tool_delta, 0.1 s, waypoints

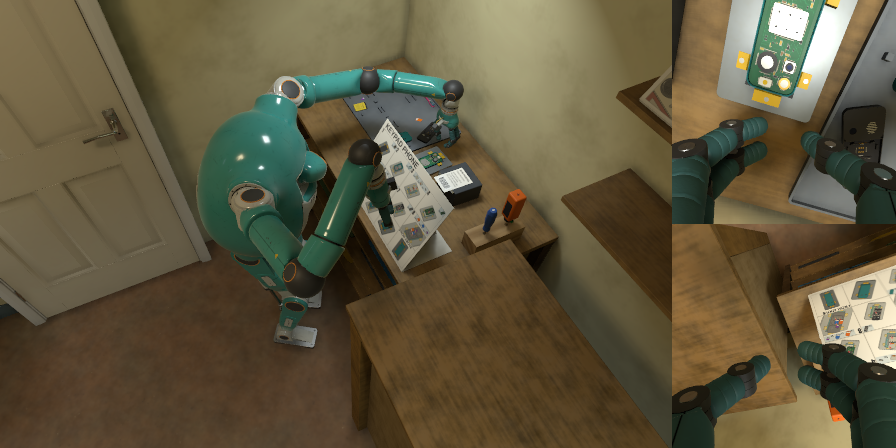R 99 1039 757, 26 97 -1, -12 4 99, 22, tips 0 -20 145, 12 19 146, -12 19 147. L 365 1386 1364, 1 100 0, -66 0 75, 27, tips 0 23 146, 12 -21 146, -12 -21 146. Base. Camera 2275, -2 82 58, 100 3 0

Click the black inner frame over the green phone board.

R500501500501500500499t500500500i500499500m500500500 L463586505499500491512t500506500i500494500m500494500 B500500500
